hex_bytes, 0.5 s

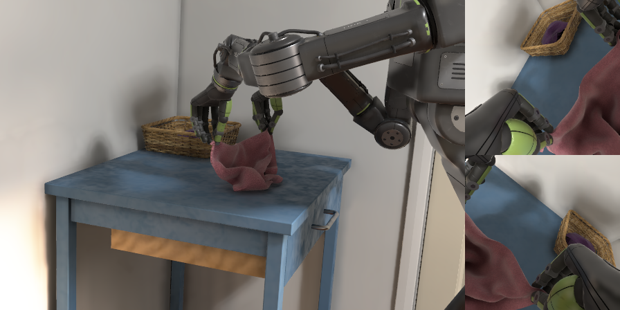R 98 259 1553, 3 100 -2, -92 4 38, 0, tips 16 34 123, 21 49 125, 3 47 125, -12 47 122, -27 49 109. L -25 258 1392, 1 100 -3, 53 -3 -85, 0, tips 14 -39 125, 22 -52 126, 3 -49 127, -12 -47 121, -27 -49 110. Base. Camera 1174, 1 21 98, 100 -6 0

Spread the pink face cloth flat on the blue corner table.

7C56D54118E67A2466FFF8008008008008008008008008008008008008008008009E9B4041D72C82A4AEFFF800800800800800800800800800800800800800800800800800800
